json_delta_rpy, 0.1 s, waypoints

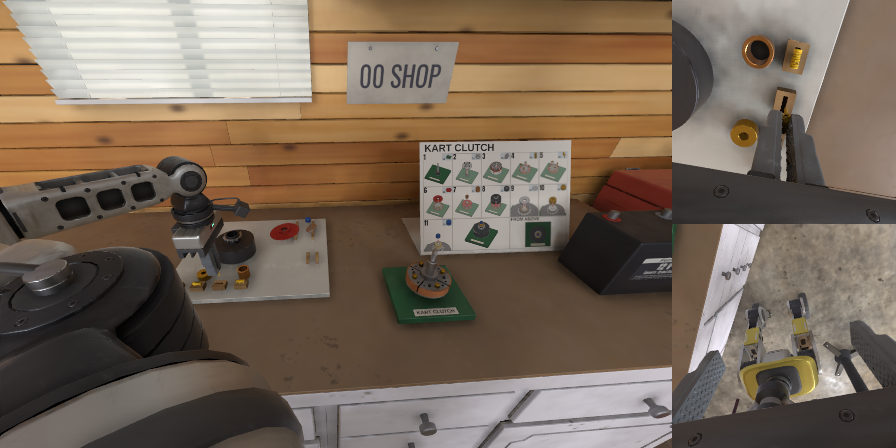R 325 -103 433, 0 0 -100, 0 -100 0, 110. L 156 551 73, 0 0 -100, -59 -80 0, 6. Base. Head 50 33. Camera 97 68 449, 54 64 -54, 77 -64 0

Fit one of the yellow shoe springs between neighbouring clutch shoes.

{"left": {"position": {"x": 4.2, "y": -3.4, "z": 25.6}, "rotation": {"roll": 0.0, "pitch": 0.1, "yaw": 0.5}, "grip": 0.00}, "base": {"forward": 0.1, "left": -0.1, "turn_left": 0.0}, "head": {"pan": -0.5, "tilt": -0.2}}
